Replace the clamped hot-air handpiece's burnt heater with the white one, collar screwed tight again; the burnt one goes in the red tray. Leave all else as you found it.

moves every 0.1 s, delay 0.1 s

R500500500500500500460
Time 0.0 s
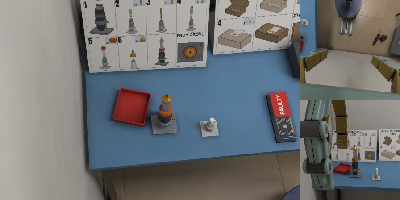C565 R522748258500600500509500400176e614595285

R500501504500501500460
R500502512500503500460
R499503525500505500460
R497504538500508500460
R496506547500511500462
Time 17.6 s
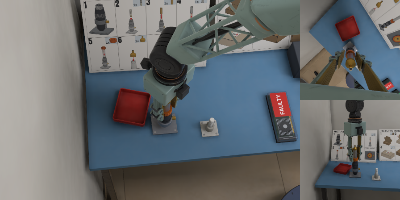C565 R514801385500600500574500568050e581624354

R500500500500539500500
R500500500500539500500
R500500500500539500500
R500500500500539500500
R500500500500539500500
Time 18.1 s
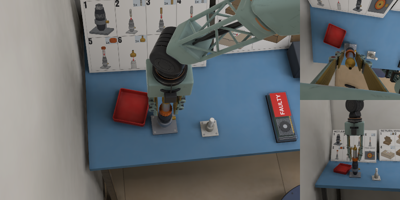C565 R514801384500600500600500498050e581624354

R500500500500539500500
R500500500500539500500
R500500500500539500500
R500500500500539500500
R500500500500539500500
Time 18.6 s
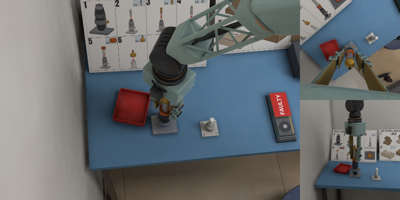C565 R514801384500600500570500429050e581624354

R500500500500539500500
R500500500500539500500
R500500500500538500500
R500500500500538500500
R500500500500539500500
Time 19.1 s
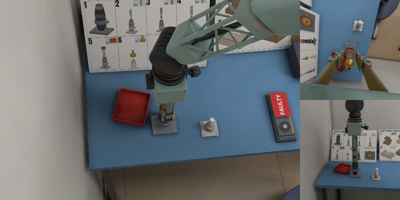C565 R514801384500600500502500400050e581624354

R500500500500539500500
R500500500500539500500
R500500500500539500500
R500500500500539500500
R500500500500539500500
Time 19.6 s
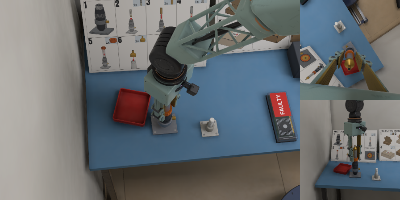C565 R514801384500600500432500427050e581624354

R500500500500538500500
R500500500500538500500
R500500500500539500500
R500500500500539500500
R500500500500539500500
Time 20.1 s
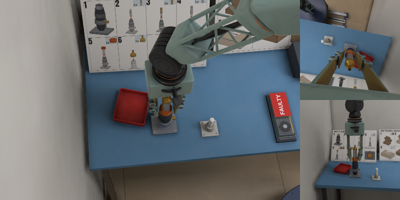C565 R514801384500600500400500494050e580624354

R500500500500539500500
R500500500500539500500
R500500500500539500500
R500500500500539500500
R500500500500538500500
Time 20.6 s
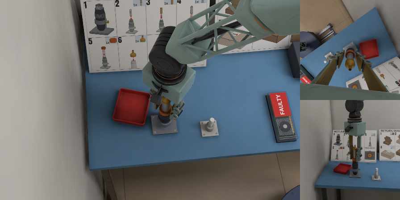C565 R514801384500600500424500565050e580625354

R500500500500534500500
R500500500500519500500
hold
hold
R500500500500499500460
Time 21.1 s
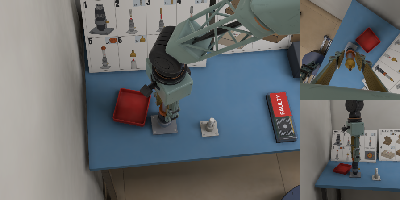C565 R514801384500600500455500589050e581625354

R500500500500499500460
R500500500500500500460
R500500500500500500460
R501500499500500500490
R501500499500500500490
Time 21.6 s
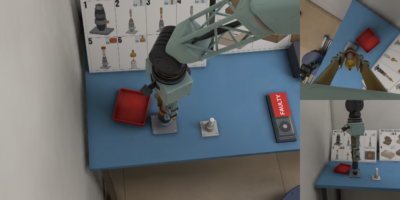C565 R514801385500600500454500589039e581625354

R501500499500495500490
R500500499500480500500
R500500499500466500500
R500500499500461500500
R500500499500460500500
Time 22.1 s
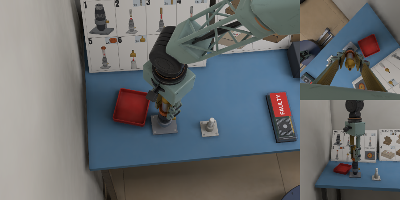C565 R514801385500600500426500567039e581624354

R500500499500460500500
R500500499500460500500
R500500499500461500500
R500500500500461500500
R500500500500460500500
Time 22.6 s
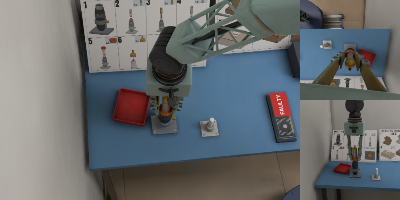C565 R514801385500600500400500497039e581624354

R500500499500460500500
R500500499500461500500
R500500499500461500500
R500500500500461500500
R499500499500461500500
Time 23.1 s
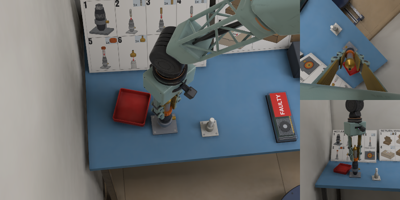C565 R514801385500600500430500428039e581624354

R499500499500461500500
R499500499500461500500
R499500499500461500500
R499500499500461500500
R499500499500461500500
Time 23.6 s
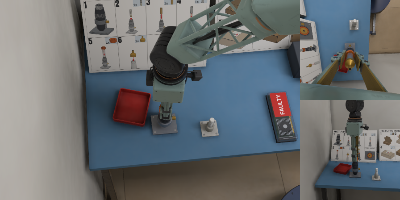C565 R514801385500600500499500400039e581624354

R499500499500461500500
R499500499500461500500
R499500499500461500500
R499500499500461500500
R499500498500461500500
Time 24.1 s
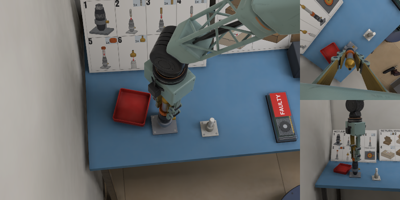C565 R514801385500600500569500427039e581624354

R499500498500461500500
R500500498500461500500
R500500498500461500500
R500500498500461500500
R500500498500461500500
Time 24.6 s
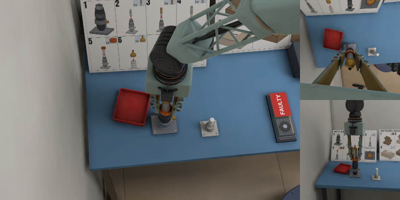C565 R514801385500600500600500495039e581624354

R500500498500461500500
R500500498500461500500
R500500498500461500500
R500500498500461500500
R500500498500469500500
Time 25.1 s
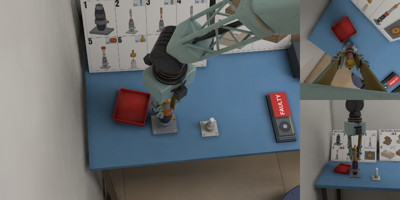C565 R514801385500600500575500566039e581624354

R500500498500485500500
hold
hold
R500500498500500500511
hold
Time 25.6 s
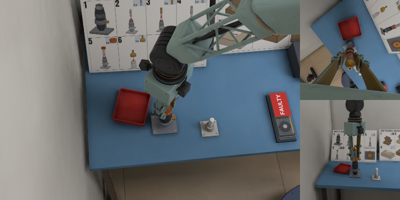C565 R514801385500600500560500580039e581624354

hold
hold
R501500501500503500500
R501500501499516500500
R500500500499531500500
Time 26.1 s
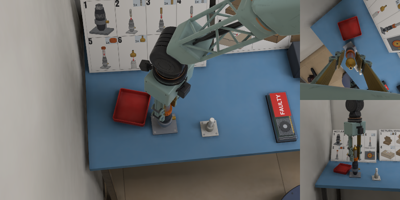C565 R514801384500600500564500577050e581624353

R499501500500538500500
R500500500500539500500
R500500500500539500500
R500500500500539500500
R500500500500539499500
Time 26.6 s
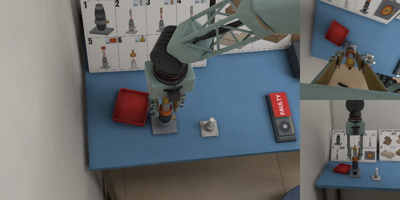C565 R514801384499600500599501514050e581624354

R500500500500539499500
R500500500500539500500
R500500500500538500500
R500500500500539500500
R500500500500539500500
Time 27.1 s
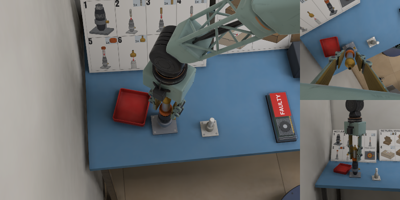C565 R514801385500600500582500442050e581624354

R500500500500539500500
R500500500500539500500
R500500500500539500500
R500500500500539500500
R500500500500538500500
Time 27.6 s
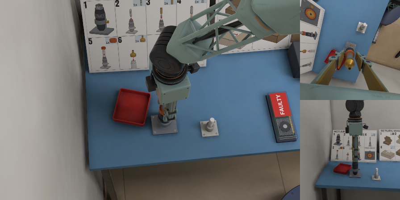C565 R514801385500600500518500402050e581624354

R500500500500538500500
R500500500500539500500
R500500500500539500500
R500500500500539500500
R500500500500539500500
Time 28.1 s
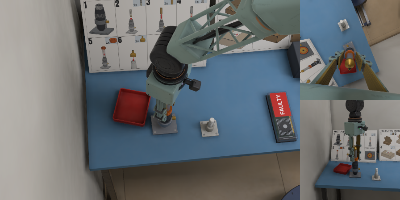C565 R514801385500600500446500416050e581624354

R500500500500539500500
R500500500500539500500
R500500500500539500500
R500500500500539500500
R500500500500539500500
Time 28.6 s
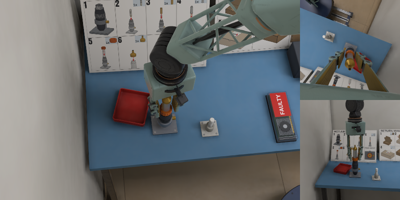C565 R514801385500600500403500477050e581624353

R500500500500538500500
R500500500500538500500
R500500500500539500500
R500500500500539500500
R500500500500539500500
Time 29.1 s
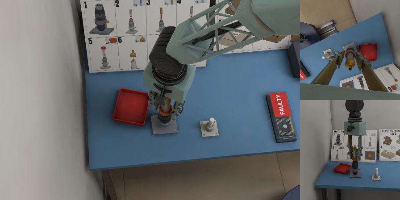C565 R514801385500600500414500551050e581624353

R500500500500539500500
R500500500500535500500
R500500500500520500500
hold
hold
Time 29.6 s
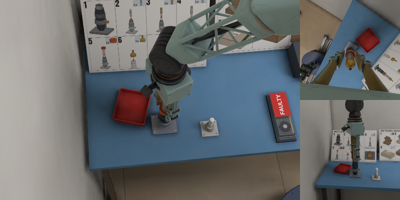C565 R514801385500600500455500589050e581624354

R500500500500500500460
R500500500500500500460
R500500500500499500460
hold
R500500499500500500460
hold
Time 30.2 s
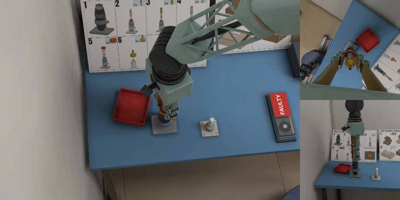C565 R514801385500600500454500589039e581624354

R500500499499496500500
R500500499499482500500
R500500499500467500500
R500500499500461500500
R500500499500461500500
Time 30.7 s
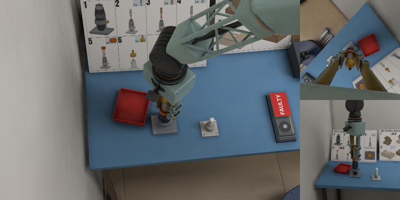C565 R514801385500600500427500568039e581624354

R500500499500461500500
R500500499500460500500
R500500499499460500500
R500500499500461500500
R500500499500461500500
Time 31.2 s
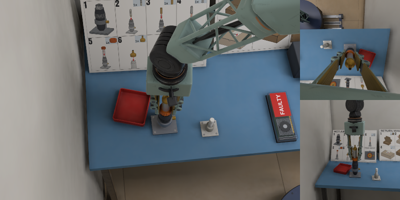C565 R514801385500600500400500498039e581624354

R500500499500461500500
R500500499499460500500
R500500499500460500500
R500500499500461500500
R500500499500461500500
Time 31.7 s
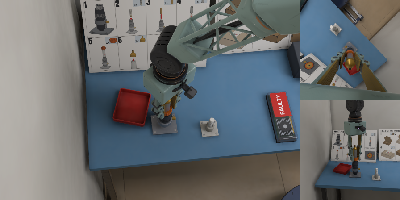C565 R514801385500600500429500429039e581624354

R499500499500461500500
R499500499500461500500
R499499499500461500500
R500499499500461500500
R499499499500461500500
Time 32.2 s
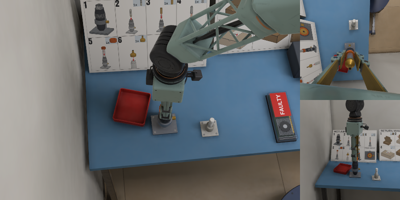C565 R514801385500600500497500400039e581624354

R499499499500461500500
R499499499500461500500
R499499499500461500500
R500499499500461500500
R500499498500460500500
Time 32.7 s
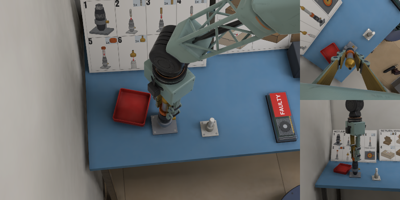C565 R514801385500600500567500426039e581624354

R500499498500460500500
R500499498500461500500
R500499499500461500500
R500499499499461500500
R500499498499461500500
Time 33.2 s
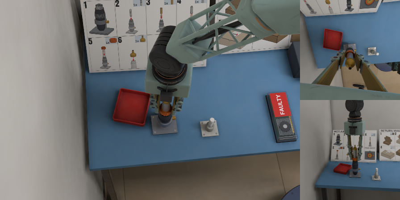C565 R514801385500600500600500494039e581624353

R500499498500461500500
R500499498500461500500
R500499499499461500500
R500499499499461500500
R500498499500467500500
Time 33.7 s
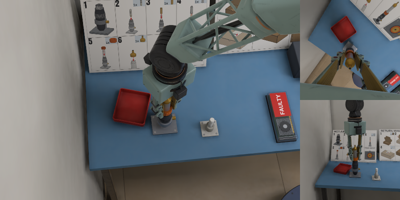C565 R514800385500600500577500564039e581624354

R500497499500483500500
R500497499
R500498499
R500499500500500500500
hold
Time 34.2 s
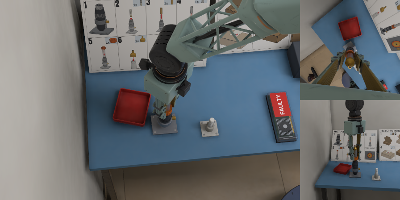C565 R514799384500600500560500580039e582623353

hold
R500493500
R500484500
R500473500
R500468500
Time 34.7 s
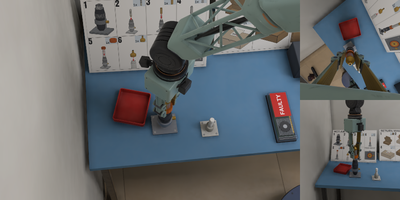C565 R514795385500600500560500580040e583621352

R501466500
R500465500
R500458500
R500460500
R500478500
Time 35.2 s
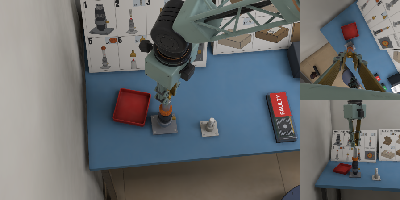C565 R514773384499600500560500580026e594612348

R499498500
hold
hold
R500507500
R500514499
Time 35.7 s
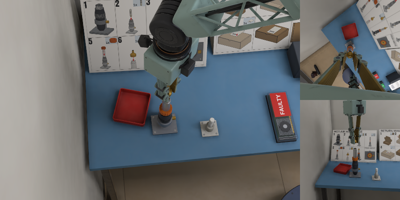C565 R514771384500600500560500580026e596610347

R500516499
R500512499
R500506500
R500502500
hold
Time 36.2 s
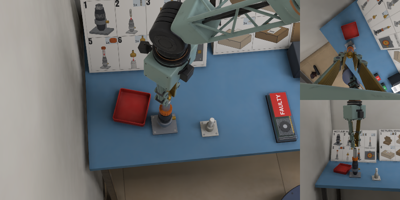C565 R514777384500600500560500580026e593613348

hold
hold
R500504501
R500508503
R500508502
R500505501
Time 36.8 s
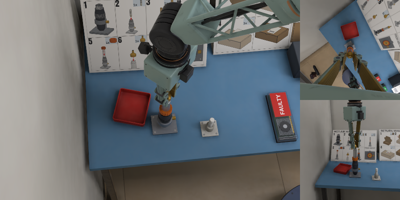C565 R514779385500600500560500580026e592613349

R500504500
R500505500
hold
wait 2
R500503500
R500504500
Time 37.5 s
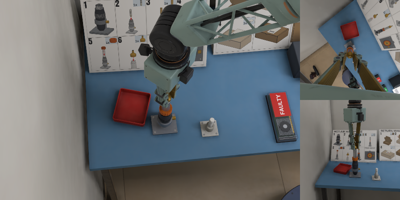C565 R514781385500600500560500580026e591614349

R499505500
R499506500
hold
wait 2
R500507500
R500509500
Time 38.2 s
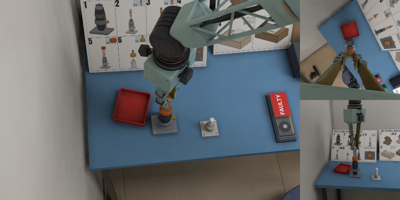C565 R514782385500600500560500580026e590615349

hold
hold
hold
R500507500
R500509500
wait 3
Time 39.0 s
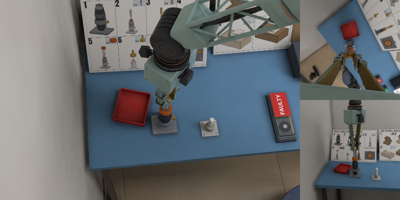C565 R514783385500600500560500580026e590615350

R499504500
R499500500
R500497500
R500494500
R500493500
R500495500
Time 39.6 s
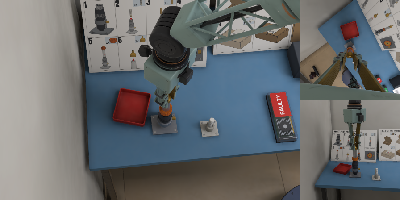C565 R514782385500600500560500580026e590615349

hold
hold
hold
R500500500
R500506500
R500507500
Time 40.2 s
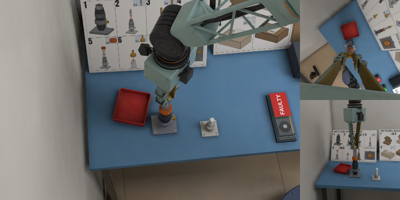C565 R514781385500600500560500580026e591614349

R500505500500500500530
hold
R500501500
hold
hold
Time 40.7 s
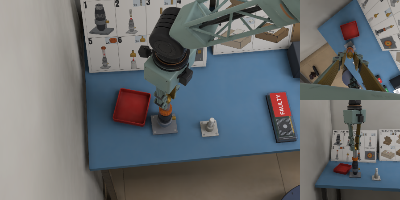C565 R514783385500600500560500580038e589616350

hold
hold
R500502500500502500500
R500505500500505500500
R500510500500510500500
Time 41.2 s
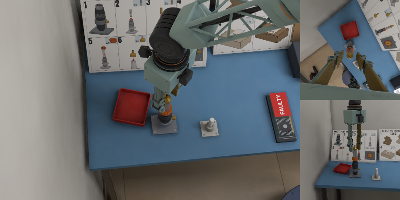C565 R514784385500600500561500579056e589616350

R500513500500514500500
R500516500500515500500
R501516500500516500500
R501516500500517500500
R500515500500517500500
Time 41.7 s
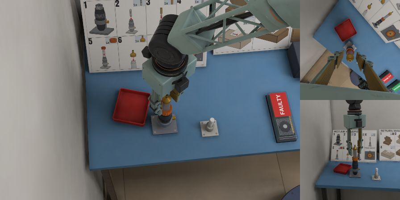C565 R514791385500600500579500561056e586619352

R500515500501517501500
R500513500501517501500
R500510500500515500500
R500508500500512500500
R500506500500508500500
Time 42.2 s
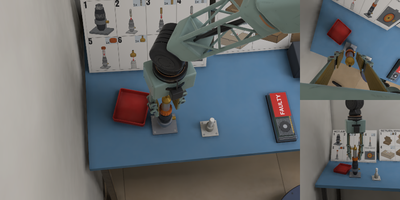C565 R514799385500600500595500533056e582623353

R500503500500507500500
R500502500500519500500
R500500500500532500500
R500500500500538500500
R500500500500539500500
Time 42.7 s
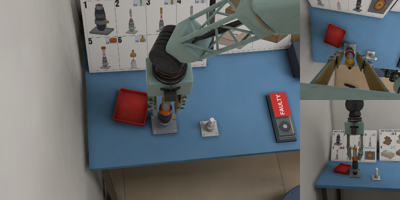C565 R514800385500600500600500499056e581624354

R500500500500538500500
R500500500501528500500
R500500500500512500500
R500500500500502500500
R500500501500500500460
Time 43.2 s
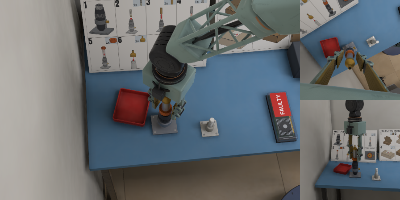C565 R514800385500600500584500445056e581624354

R500500499500499500460
R500500500500499500460
R500500500500500500460
R500500500500500500461
hold
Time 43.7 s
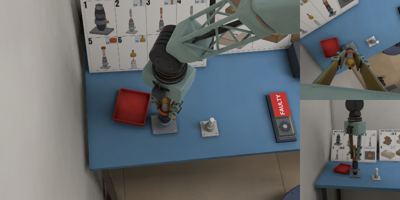C565 R514800385500600500584500446039e581624354

hold
R500500500500489500500
R500500500500472500500
R500500500500463500500
R500500500500461500500
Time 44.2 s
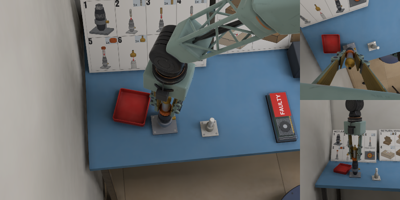C565 R514800385500600500596500472039e581624354

R500499500500460500500
R500499500500460500500
R500500500500460500500
R500500500500460500500
R500500500500461500500
